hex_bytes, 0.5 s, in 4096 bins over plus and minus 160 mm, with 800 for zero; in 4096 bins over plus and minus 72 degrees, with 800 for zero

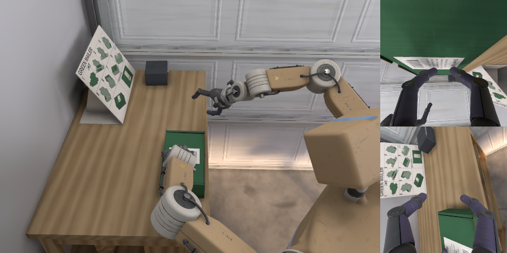R 54 835 1054, -55 65 52, 67 72 -18, 70, tips 0 -44 146, 0 43 146. L -38 910 863, -4 67 74, -100 0 -5, 24, tips 0 21 146, 0 -20 146. Base. Camera 1825, 1 67 74, 100 -1 0

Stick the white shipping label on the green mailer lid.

7FE7FB7FE80080080071980080080080080080080C63D7C7800800800CE4800800800800800800800800800
